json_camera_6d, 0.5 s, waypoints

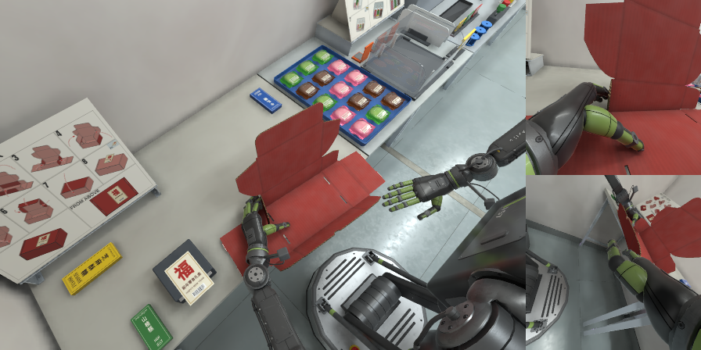R 483 101 890, -19 51 84, -95 10 -28, 41, tips 74 92 59, 26 143 96, 4 153 102, -17 146 96, -39 123 85. L 22 115 849, 46 -33 82, 62 79 -3, 96, tips 38 16 120, 22 -97 126, 4 -107 125, -12 -107 122, -28 -105 102. Base. Camera 1597, 0 -48 -87
{"right": {"position": [0.483, 0.101, 0.890], "rotation": [0.228, 0.856, -0.465, -0.954, 0.101, -0.282], "gripper": 0.041, "thumb": [0.074, 0.092, 0.059], "index": [0.026, 0.143, 0.096], "middle": [0.004, 0.153, 0.102], "ring": [-0.017, 0.146, 0.096], "little": [-0.039, 0.123, 0.085]}, "left": {"position": [0.022, 0.115, 0.849], "rotation": [0.634, -0.522, -0.570, 0.618, 0.786, -0.032], "gripper": 0.096, "thumb": [0.038, 0.016, 0.120], "index": [0.022, -0.097, 0.126], "middle": [0.004, -0.107, 0.125], "ring": [-0.012, -0.107, 0.122], "little": [-0.028, -0.105, 0.102]}, "base": [0.000, 0.000, 0.000]}

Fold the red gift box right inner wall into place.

{"right": {"position": [0.486, 0.087, 0.928], "rotation": [0.485, 0.770, -0.416, -0.875, 0.438, -0.208], "gripper": 0.041, "thumb": [0.074, 0.093, 0.059], "index": [0.026, 0.144, 0.096], "middle": [0.004, 0.153, 0.101], "ring": [-0.017, 0.145, 0.097], "little": [-0.040, 0.124, 0.084]}, "left": {"position": [0.024, 0.119, 0.856], "rotation": [0.668, -0.497, -0.554, 0.598, 0.802, 0.001], "gripper": 0.096, "thumb": [0.016, 0.015, 0.120], "index": [0.022, -0.094, 0.128], "middle": [0.004, -0.107, 0.126], "ring": [-0.012, -0.106, 0.122], "little": [-0.028, -0.104, 0.102]}, "base": [0.000, 0.000, 0.000]}
